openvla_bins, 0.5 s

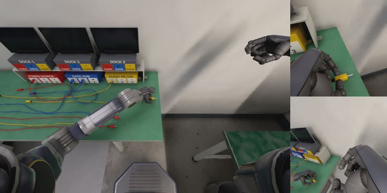R 383 -145 436, -81 46 36, -20 -79 58, 11, tips 17 29 107, 18 66 108, 6 43 74, -10 40 66, -22 39 60. L 38 14 705, 50 49 71, 4 81 -59, 1, tips 18 -34 106, 19 -57 108, 7 -44 64, -10 -41 57, -22 -41 52. Base. Head 0 54. Camera 1410, 0 -59 -81

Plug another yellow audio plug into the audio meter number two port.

128 128 128 128 128 128 31 128 128 128 128 128 128 128 128 128 128 128 128 128 128 128 84 102 110 128 88 72 0 128 128 128 128 128 128 128 128 128 128 127 127 128 128 127 128 128 128 128 128
